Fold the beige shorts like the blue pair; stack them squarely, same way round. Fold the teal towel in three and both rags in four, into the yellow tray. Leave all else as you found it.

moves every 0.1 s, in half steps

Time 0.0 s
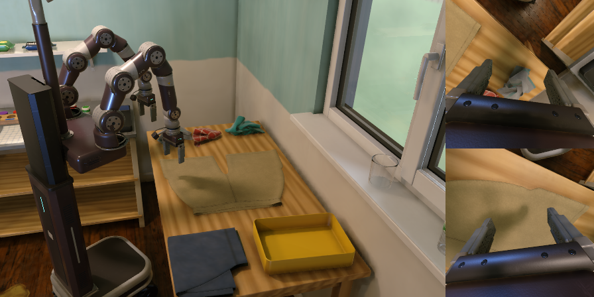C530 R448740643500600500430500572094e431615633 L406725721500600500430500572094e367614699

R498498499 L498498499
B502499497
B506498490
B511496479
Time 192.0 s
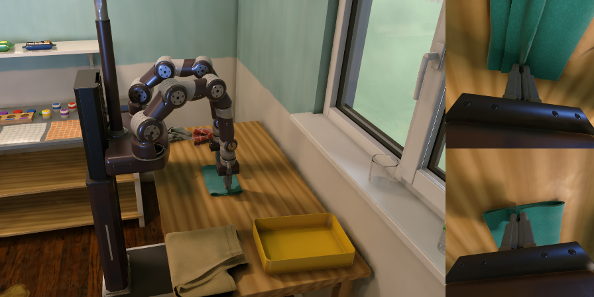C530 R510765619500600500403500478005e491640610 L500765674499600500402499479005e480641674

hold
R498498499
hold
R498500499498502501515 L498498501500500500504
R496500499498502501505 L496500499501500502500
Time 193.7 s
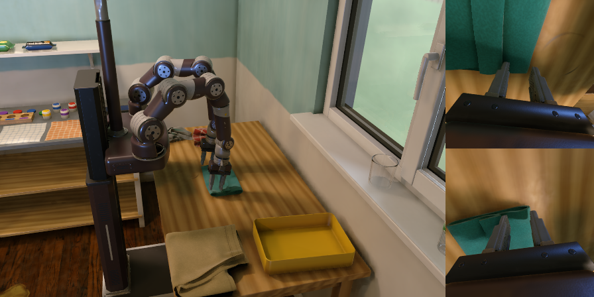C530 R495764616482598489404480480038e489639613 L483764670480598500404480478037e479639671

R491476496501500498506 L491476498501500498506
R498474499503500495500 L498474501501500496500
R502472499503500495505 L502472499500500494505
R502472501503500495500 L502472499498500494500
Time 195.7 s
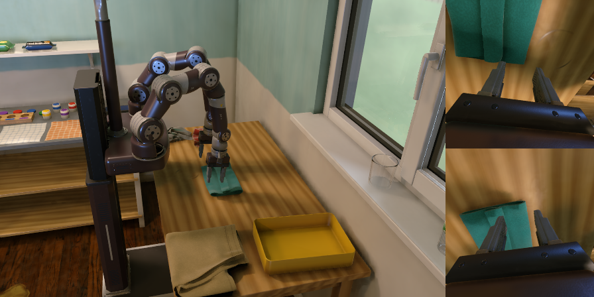C530 R496754616488599493403487479051e485629611 L484754670486599500403486478050e474629671

hold
hold
R503500503501500502505 L504500499500500500505
R508500506499500502506 L510500497501500502506
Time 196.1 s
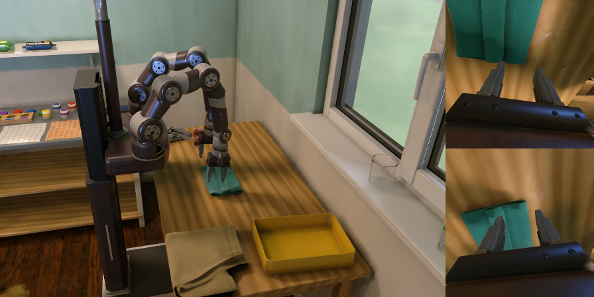C530 R496754616488599493403486479054e485630611 L484754670486599500403486478052e474629671

R512502511499500502500 L515502496499500504500
R515504515499500504506 L521504494499500504506
R519506515498500507500 L523506493500500506500
R521508515498500507505 L523508493500500506506
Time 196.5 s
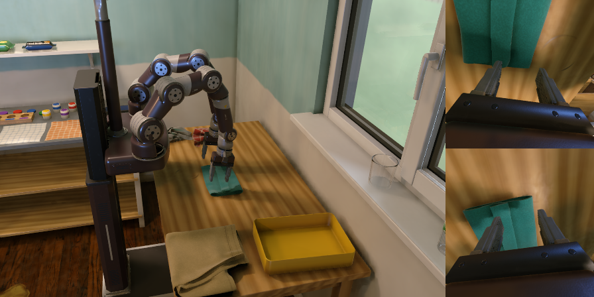C530 R500755619483598491404482480068e487633612 L489755669481598500404481479068e476632670

R518510513498500507500 L522512496500500506500
R518512512498500507503 L522514498500500506500
R517514508499500504500 L519516501500500506500
R518518505499500502500 L518518503
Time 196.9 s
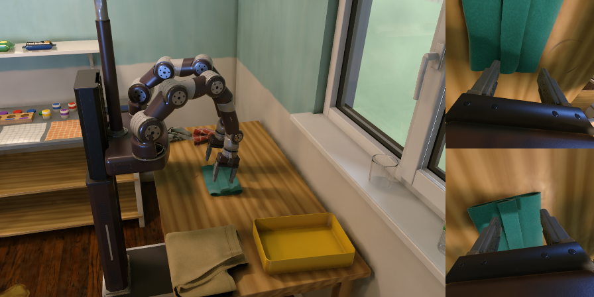C530 R504759621479597489405477480071e490638614 L494759669476597500405476479068e480638670

R518522503 L518522503
R516526504 L515524502500500500505
R509526504502500499500 L511526501
R502524501 L502524501499500498497
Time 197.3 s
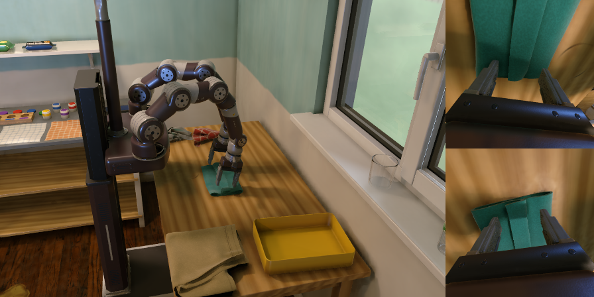C530 R508764622478597489405476480071e493644614 L497764669475597500405476479072e483644670

R491518496 L489518499
R477512494 L478510496
R471504494499500498500 L471506492502500499500
R467500493 L466502491
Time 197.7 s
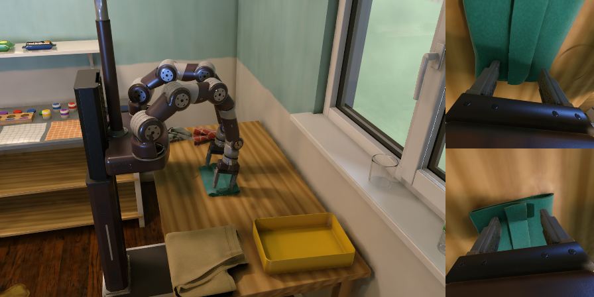C530 R503767621479597489405477480071e493646615 L493767668476597501405477478070e483646670

R466500491 L467500493
R469498492 L467500493
R466498491498500501500 L467498493
R467498493 L467498493
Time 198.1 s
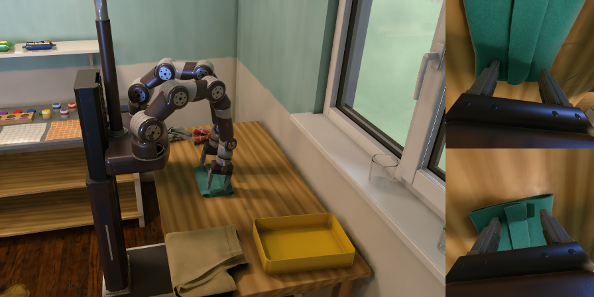C530 R496767620479597489405477480071e491644616 L486767667476597501405477478070e481644668

R469498492 L467500493
R469498492 L467498493
R469496492 L467496493502500499500
R466496491498500501500 L467496493
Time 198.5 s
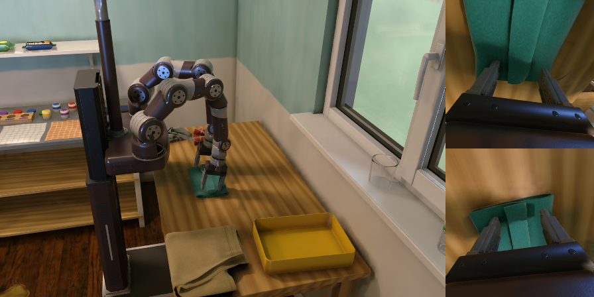C530 R490767618479597489405477480071e488642617 L480766666477597501405478478070e480642666

R467492493498500499500 L469494492
R471488494 L471488494
R477482494 L478482496501500502500
R484474496 L484474496
